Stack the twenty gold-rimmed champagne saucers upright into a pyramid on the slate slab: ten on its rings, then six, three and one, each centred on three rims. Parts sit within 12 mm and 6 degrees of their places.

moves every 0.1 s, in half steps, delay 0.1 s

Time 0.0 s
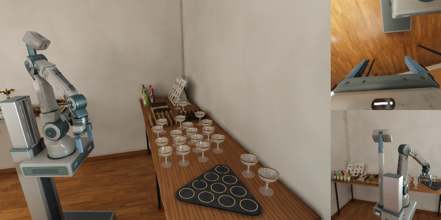C518 R391620499500600500508500600110e329517543

hold
B503500504
B511500513
B522501528
B533501543
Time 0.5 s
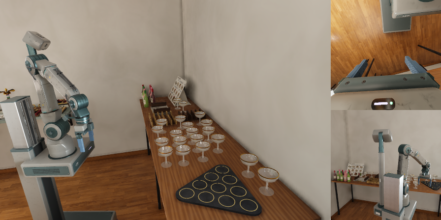C518 R396620501500600500505500600110e334517543

B543502554
R502500502 B551503562
B557504571
B561504575
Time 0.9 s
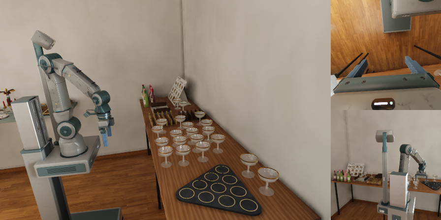C518 R420620514500600500490500599110e348517545

R502500502 B563505577
B562505577
B560505575
B556504567
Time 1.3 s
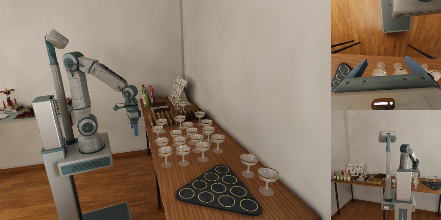C518 R452620539500600500467500595110e375517553

B550503559
B542502550
B533502540
R498500498 B522501527
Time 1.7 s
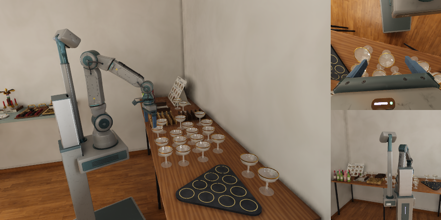C518 R473620565500600500451500587110e397517566

B511501512
R497498495
hold
hold
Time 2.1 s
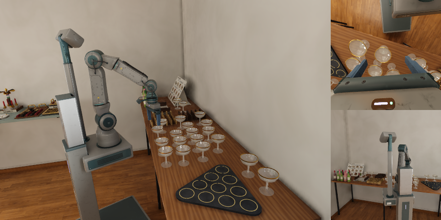C518 R475620567500600500449500586110e399517568

hold
R501502508 B500500500
R501504518
R505510541
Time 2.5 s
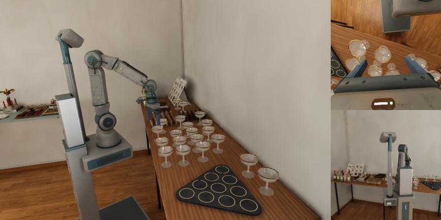C518 R475620569500600500449500586110e400517568

R508514562
R511518583
R511520597
R511522605500498500500
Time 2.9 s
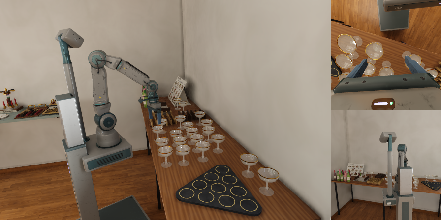C518 R477624585500600500449500586110e405517573

R511524607
R511524605
R511524605
R513522605502498500500
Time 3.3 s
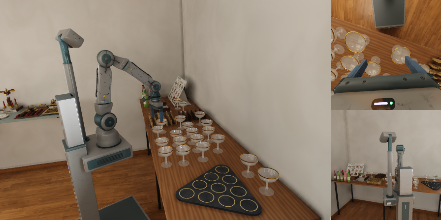C518 R479628604500600499448501586110e411518580

R511522605
R512522603
R512522603
R511524605
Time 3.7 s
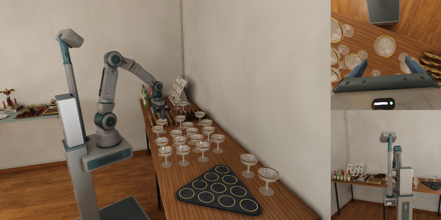C518 R482633629500600499448500585110e422522594

R512524603
R512524603502498500500
R511526597
R508532576
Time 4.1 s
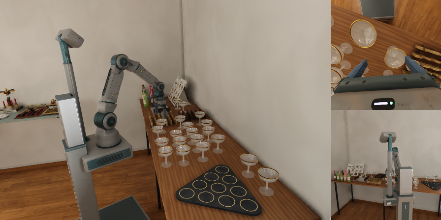C518 R485638648499600500447500585110e427527604

R506534552
R504528527
R502518512
R499508504
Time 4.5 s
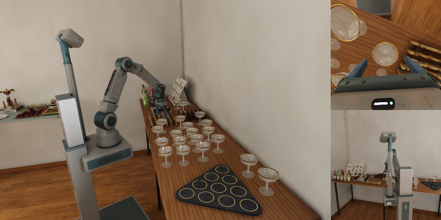C518 R486645658499600500447500585110e432532614

R500502500
hold
hold
R497520493
R496538489
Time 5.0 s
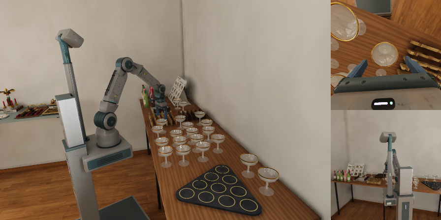C518 R486646657500600500447500585110e432533614

R495548491
R499544496
R499534496
R500520498500500500473
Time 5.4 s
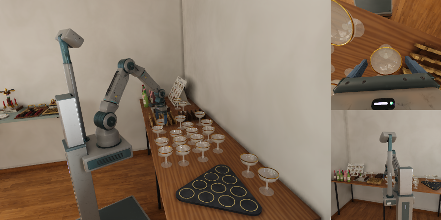C518 R485655656499600500447500585110e435535616

hold
R500500500
R502498500
hold
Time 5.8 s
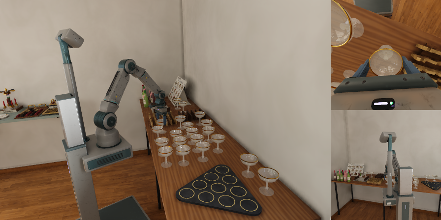C518 R485656656499600500447500585089e436536617

R500498500500500500492
hold
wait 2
R503490496
R505476493
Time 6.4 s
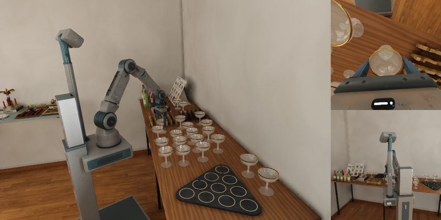C518 R485656656499600500447500585089e435536617

R511454482500502498500
R519436469500504498500
R531428446500506500500
R542428430500508502500
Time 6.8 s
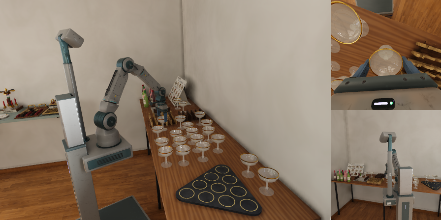C518 R487647652500600500448500585089e433532612

R548432419500510500500
R548436415500512500500
R547442412500514500500
R547448408500514500500
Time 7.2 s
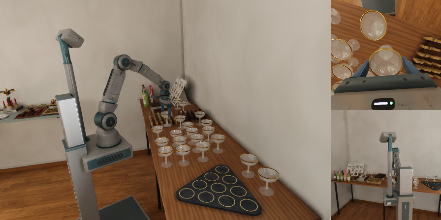C518 R497632634500600500455499589089e431526599

R548458402498516500500
R547468398498518500500e506496477
R545482396500518500500e511500482
R545490396500518500500
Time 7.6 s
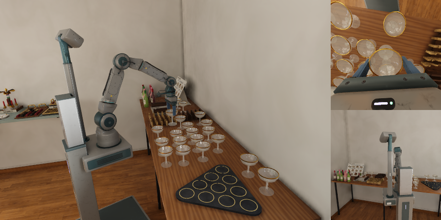C518 R507624614500600500466500594089e432525593

R544496392500520500500
R544500392500520500500
R540500391498520500500
R538500391498520500500
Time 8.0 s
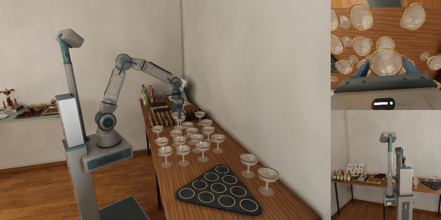C518 R516623591500600501480499598089e438527589

R534498390500522500500
R532498390500522498500
R530500387498520498500
R528500387500520500500
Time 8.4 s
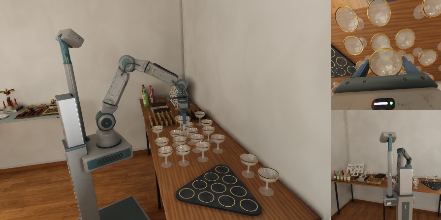C518 R522623571500600500494500600089e443529585

R526500387500522500500
R524500386500522500500
R522500388498520500500
R520500386498520500500
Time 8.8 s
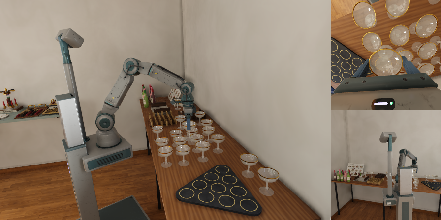C518 R529623544500600500511500599089e454535576

R517504385500520500500
R515508385500518500500
R512518387500516498500
R510528390500516498500
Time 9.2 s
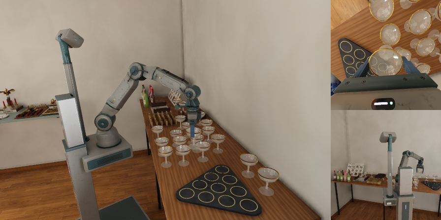C518 R532624520499600500524500597089e463542565

R508534390500516500500
R505536391498514500500
R503540393498514500500
R500542397500512500500
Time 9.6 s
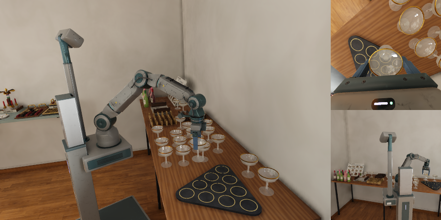C518 R534631497500600500535500594089e470553551

R500544415500510500500
R500544439
R499532467498504498500
R499520484
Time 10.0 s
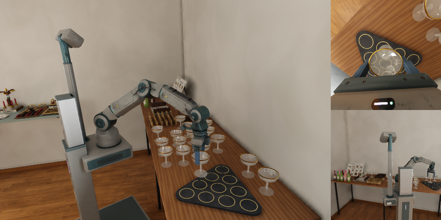C518 R534641481499600500540500592089e473562541

R499510494
hold
hold
hold
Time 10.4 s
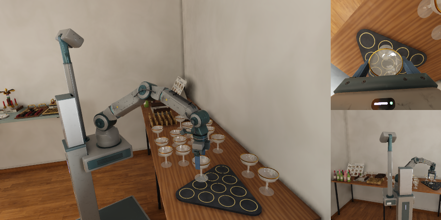C518 R534643480500600500541500591089e473563540

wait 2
R493500503
R487504504e500494512
R487510504e502496511
R491520505
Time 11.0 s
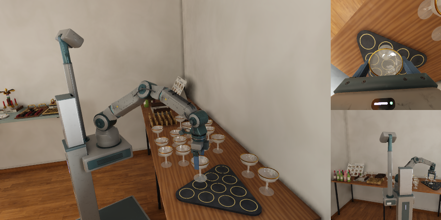C518 R532644481500600500541500591089e473562542

R496528501
R498534502
R500532500
R500524500
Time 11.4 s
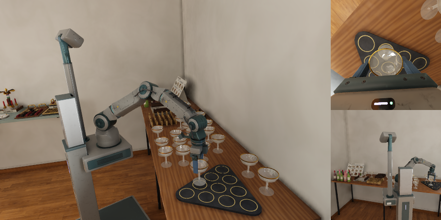C518 R531650481500600500541500591089e474563542

R500514500
R500510500
hold
hold
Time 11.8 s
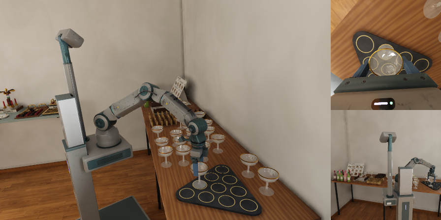C518 R531653481500600500541500591089e475564541

hold
R500500502500500500511
hold
hold
hold
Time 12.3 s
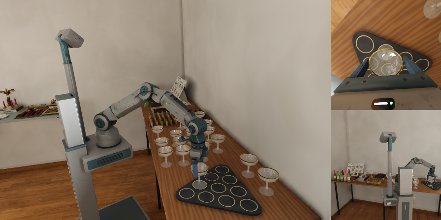C518 R531653481500600500541500591100e475564542

R500494500
R500484500
R502466502
R503446509
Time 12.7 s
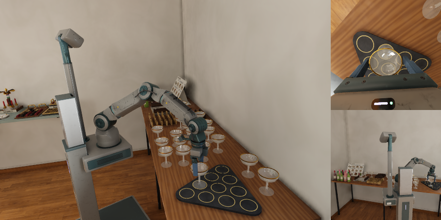C518 R531650481500600500541500591100e474563542

R509442530500498500500
R517458559500496500500
R526480587500494500510
R532494604500492500500
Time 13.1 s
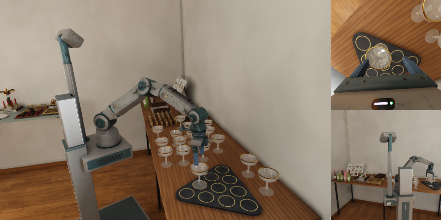C518 R534641489500600500539500592100e473558546

R535498611498490498500
R535500611498490498500
R533500611500490498500
R533500611500488498500
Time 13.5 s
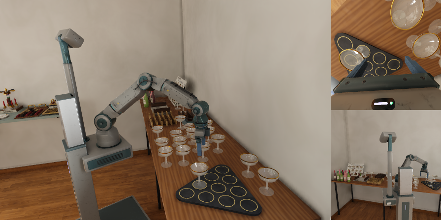C518 R542641515502600499532500595110e472553562

R535500611498488498500
R534502613498488498500
R535502611500488498500
R533500611500488498500e503504555
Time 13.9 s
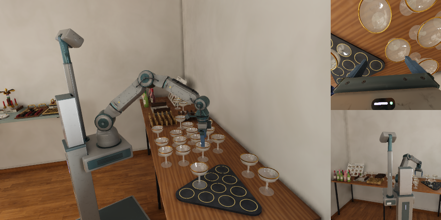C518 R548641536503600499525500597110e472551571

R533500611501488496500
R533502611501488496500
R535502611500488498500
R535502611500488498500
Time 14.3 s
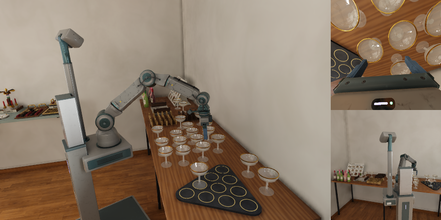C518 R556641561506600499515500599110e473553584

R535500611500488498500
R533500611500490498500
R533502611500490498500
R533502611501492496500
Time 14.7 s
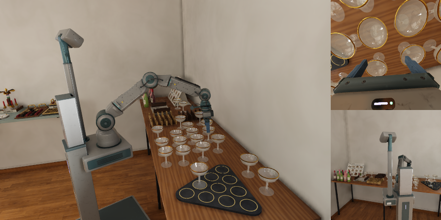C518 R563641585507600499507500600110e475559593

R531508598500494498500
R524520577500494498500
R516526551
R508522528
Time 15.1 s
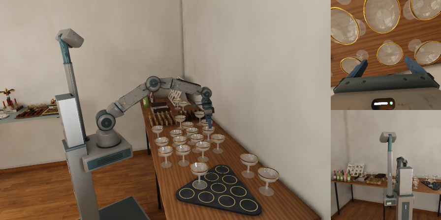C518 R569645602508600500503500600110e478566600

R502512511
hold
hold
hold
hold
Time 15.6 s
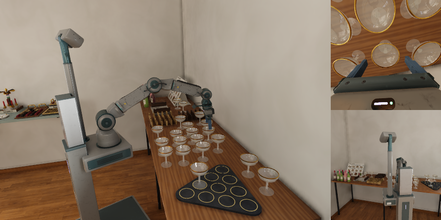C518 R569646603509600500503500600110e478568600

R498516500
R494530499
R496538501
R498534502
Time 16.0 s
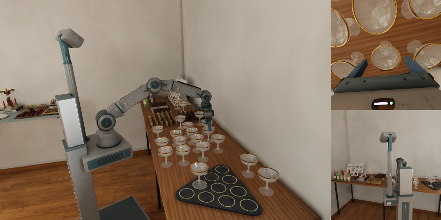C518 R568651603509600500503500600110e479568601

R498526500
R498514500500500500474
hold
R500500500
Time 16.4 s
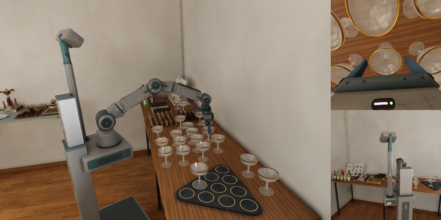C518 R568655603509600500503500600088e479570601

hold
R500498500500500500494
R500498500500500500494
hold
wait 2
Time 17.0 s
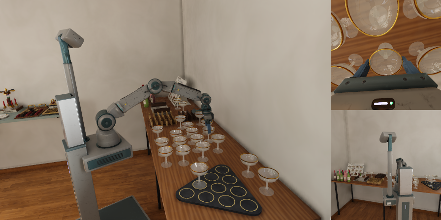C518 R568655603508600500503500600087e479570601

hold
R500490498
R499478496
R498456488
R495434479
R494416463
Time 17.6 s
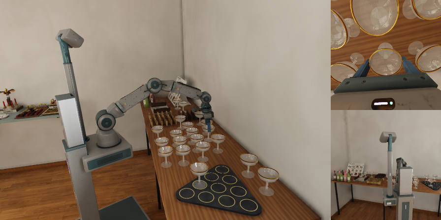C518 R568651602509600500503500600087e478567600

R492408450e481460479
R491406440
R490412436
R488430421
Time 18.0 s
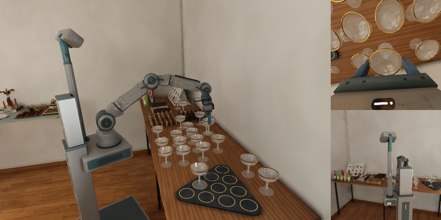C518 R566630591509600500503500600087e474557594

R485450406
R482474398
R483490394
R483500392
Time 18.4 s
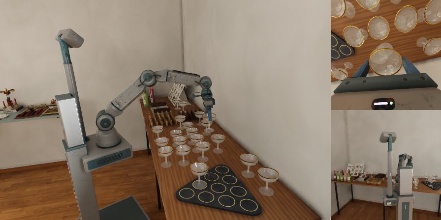C518 R563621574508600500503500600087e472553587

R483502392
R481500392
R481500390
R481502390
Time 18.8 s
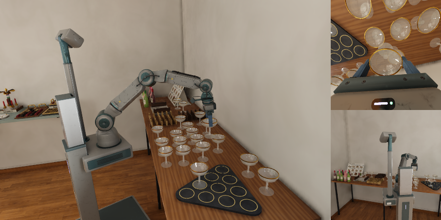C518 R559621549508600500503500600087e471550574

R481504392
R481510394
R481520394
R482534396
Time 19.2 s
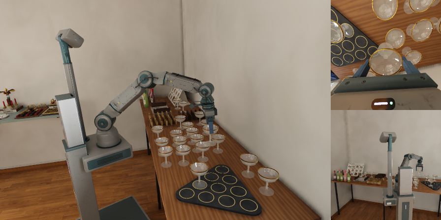C518 R555623526508600500503500600087e472552562

R484544400
R485550406
R486554413498500498500
R489552429e512532465
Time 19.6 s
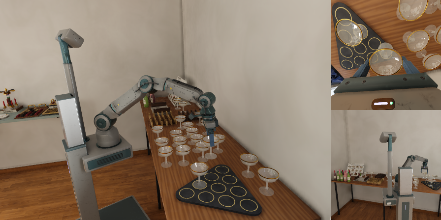C518 R552631508508600500503500600087e474557554

R492546452
R496534475
R496520487
R499508494
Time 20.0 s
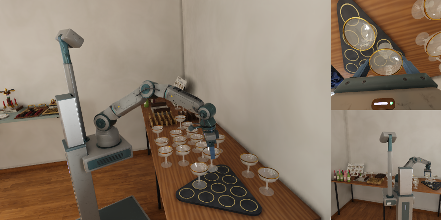C518 R550642496509600500503500600087e476563547

R500502500
hold
hold
hold
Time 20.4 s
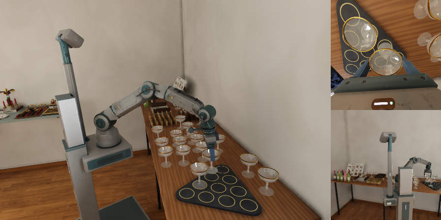C518 R550642496509600499503500600087e476563547

hold
R500508500502500500500
R498518498
R498530498
R500534500
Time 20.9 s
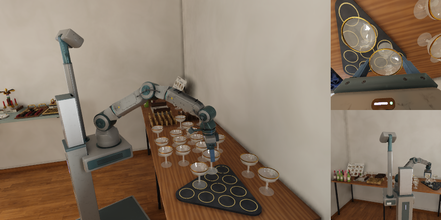C518 R550644496509600500503500600087e477564547

R500532502
R500526500
R500514500
R500508500
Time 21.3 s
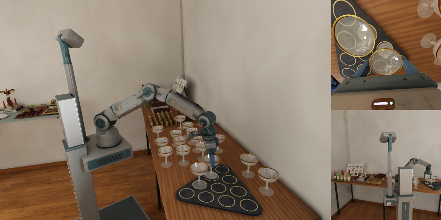C518 R550651496509600500503499600087e478567546

hold
hold
hold
R500500500500500502512
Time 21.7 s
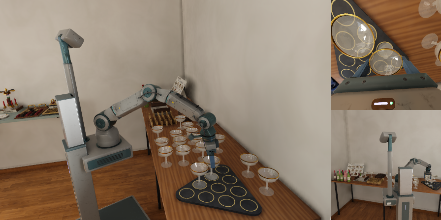C518 R550652496509600500503500600087e478567546

hold
hold
hold
R500494500
R500484500
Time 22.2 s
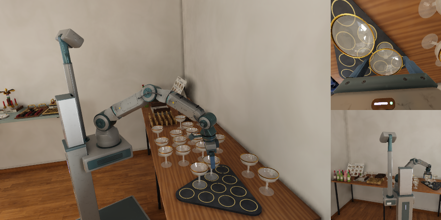C518 R550652496508600500503500600099e478567546

R499466504
R500446512
R505442533500500498500
R510458562498498498500
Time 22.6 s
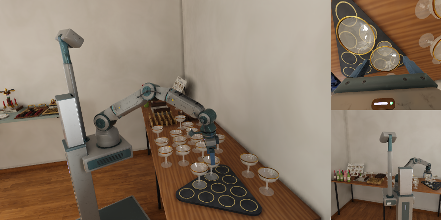C518 R550644497508600500503500600099e476563548

R514480589498498498511
R517494608501498496500
R518500616501498496500
R518500616501498496500
